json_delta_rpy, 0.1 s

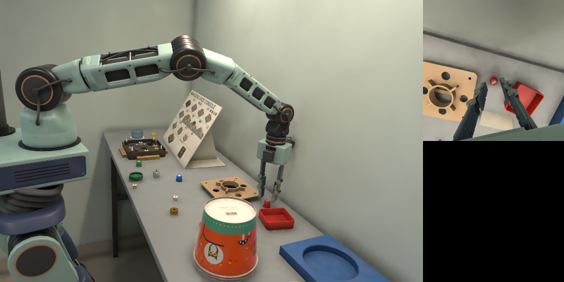R 644 -236 51, 0 0 -100, 32 -95 0, 36. Base. Camera -127 -904 543, 58 75 -31, 81 -59 7

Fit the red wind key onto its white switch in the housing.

{"arm": {"position": {"x": 0.8, "y": -0.6, "z": -4.6}, "rotation": {"roll": 0.0, "pitch": 0.0, "yaw": -1.8}}}
